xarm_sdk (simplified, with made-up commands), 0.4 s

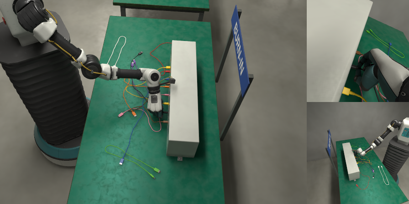R 443 -564 34, 24 -17 -95, -58 -81 0, 0, tips 17 40 104, 19 52 106, 7 44 69, -10 39 61, -22 39 55. Base. Camera -27 -1264 1344, 29 50 -82, 88 -47 3
arm.set_servo_cartesian([443.0, -563.5, 33.5, 179.8, -17.3, -35.4])
arm.set_gripper_position(0)
arm.move_thumb(16.5, 39.6, 104.3)
arm.move_index(19.3, 52.3, 106.2)
arm.move_middle(6.5, 43.8, 68.9)
arm.move_ring(-9.6, 39.1, 60.9)
arm.move_little(-21.6, 39.4, 54.6)
base.move(0.0, 0.0, 0.0)

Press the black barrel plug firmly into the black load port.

arm.set_servo_cartesian([454.2, -571.1, 40.2, 179.8, -17.4, -32.8])
arm.set_gripper_position(130)
arm.move_thumb(18.1, 26.6, 106.5)
arm.move_index(17.6, 66.0, 108.1)
arm.move_middle(6.5, 43.7, 74.2)
arm.move_ring(-9.6, 39.7, 64.5)
arm.move_little(-21.6, 39.5, 58.1)
base.move(0.1, -0.1, 0.0)
